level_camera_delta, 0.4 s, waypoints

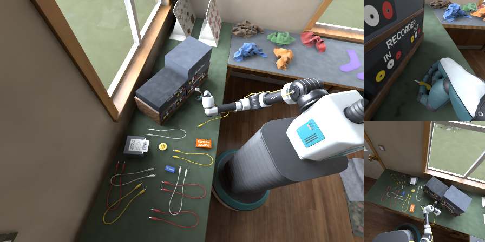R 173 1042 776, -40 87 30, 60 0 80, 2, tips 19 34 107, 19 56 108, 7 45 63, -10 43 56, -22 41 51. Base. Camera 1054, 3 88 48, 100 -3 0

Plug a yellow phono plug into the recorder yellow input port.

R500511499500500500498t501506497i501494497m500500500r499500500l500500500 B499499500
